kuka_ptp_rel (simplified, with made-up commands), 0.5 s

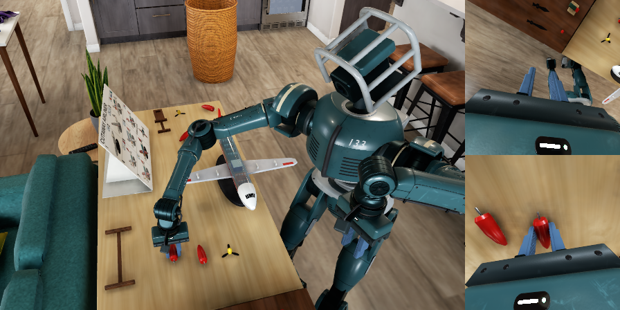R joints 73 37 -89 67 -99 77 -27, 559 -266 15, 0 0 -100, 84 -54 0, 26. L joints 135 49 -108 103 -59 100 -143, 404 230 377, 1 0 -100, -26 -96 0, 29. Torso joints 374. Base. Camera 964 413 1069, -54 -55 -64, -71 70 1

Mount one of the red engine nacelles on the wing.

R: PTP_REL {A1 2.72, A2 15.05, A3 1.34, A4 20.74, A5 1.09, A6 4.26, A7 4.63}
R: GRIP(15.2)
